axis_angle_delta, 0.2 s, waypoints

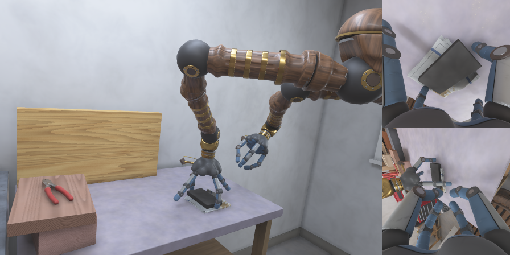R 609 71 1033, -5 73 -68, -70 -51 -49, 30, tips 0 -25 179, 25 0 179, 0 25 179, -25 0 179. L 588 311 908, -2 0 -100, 100 0 -2, 162, tips 0 91 178, 143 0 160, 0 -91 179, -143 0 160. Camera -236 1004 1385, 80 -57 -16, -56 -82 11

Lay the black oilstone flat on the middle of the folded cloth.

right position: 0.0 0.0 0.0; gripper: 2.9; thumb: 0.0 0.0 0.0; index: 0.0 0.0 0.0; middle: 0.0 0.0 0.0; ring: 0.0 0.0 0.0
left position: 0.0 0.0 0.0; gripper: 16.3; thumb: 0.0 0.0 0.1; index: 0.3 0.0 -0.3; middle: 0.0 -0.2 -0.1; ring: -0.2 0.0 -0.3
